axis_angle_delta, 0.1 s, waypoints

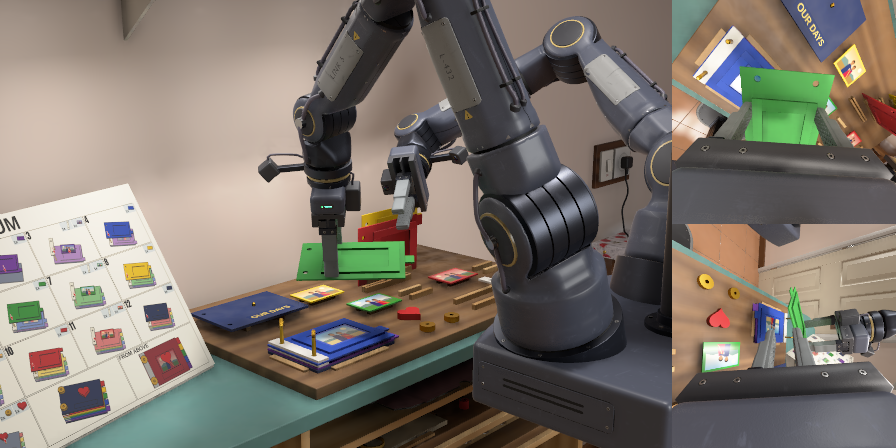R 446 20 183, -50 74 -45, -13 45 88, 22. L 431 187 156, 15 -19 -97, 66 -71 24, 83. Base. Camera -524 1078 519, 71 -67 -24, -69 -73 -2

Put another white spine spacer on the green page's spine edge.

right position: -2.4 -8.3 -0.3; rotation: -0.89 -0.22 -0.40 25.7; gripper: 3.9
left position: -1.2 1.2 -1.7; rotation: 0.08 0.27 0.96 18.3; gripper: 7.3
base: 0.0 0.0 0.0
